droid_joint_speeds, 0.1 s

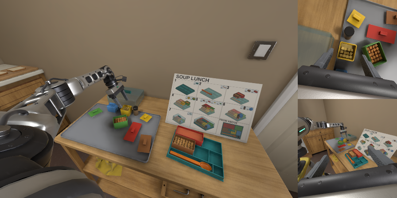R joints -4 46 44 123 -47 87 -52, 302 -267 1147, 26 95 -15, 95 -22 21, 110. L joints 60 66 -57 48 -77 86 -91, 467 525 893, 15 -39 -91, -93 -36 0, 76. Torso joints 411. Base. Head 37 34. Camera 110 53 1303, 66 50 -56, 60 -80 0

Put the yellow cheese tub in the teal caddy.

[0.00, 0.00, 0.01, 0.00, 0.00, 0.00, 0.00, 0.00, -0.15, -0.13, -0.06, 0.06, -0.06, -0.22, 0.03, 0.31, 0.000, 0.000, 0.000, 0.00, 0.00, 0.00]
